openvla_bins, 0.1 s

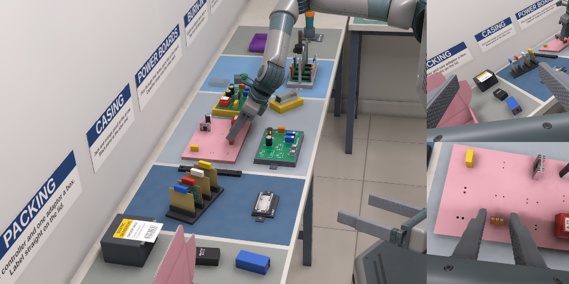R 63 -29 2053, -45 68 58, 26 -52 81, 37. L 311 142 1314, -76 -23 61, 64 -18 74, 128. Base. Camera 1871, -7 -85 -53

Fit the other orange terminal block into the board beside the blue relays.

128 131 130 128 128 128 73 128 128 128 128 128 128 255 128 128 128
